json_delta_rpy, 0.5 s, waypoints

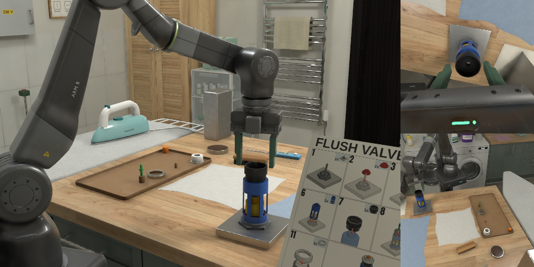R 400 -397 1040, 0 0 -100, 6 -100 0, 66. Base. Camera -639 -662 1395, 90 35 -26, 36 -93 -1

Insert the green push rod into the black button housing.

{"arm": {"position": {"x": 24.2, "y": 53.9, "z": 26.0}, "rotation": {"roll": -4.5, "pitch": -0.5, "yaw": 56.8}}, "base": {"forward": -0.2, "left": -0.2, "turn_left": 0.0}}
